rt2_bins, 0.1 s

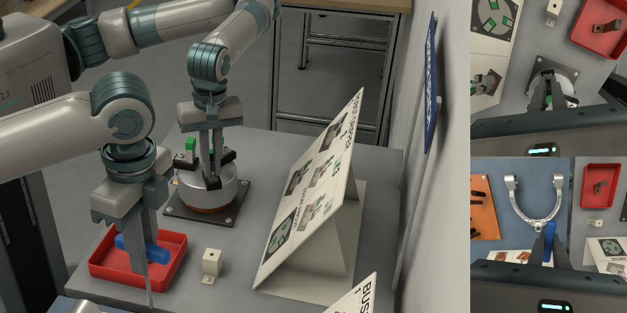R 660 -227 275, 0 1 -100, -14 99 1, 17. L 507 155 137, 0 0 -100, -67 -74 0, 12. Base. Camera 1092 -637 877, -45 68 -58, 84 55 0

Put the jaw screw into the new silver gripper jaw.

0 128 128 128 128 128 128 255 128 128 128 128 128 128 254 128 128 128
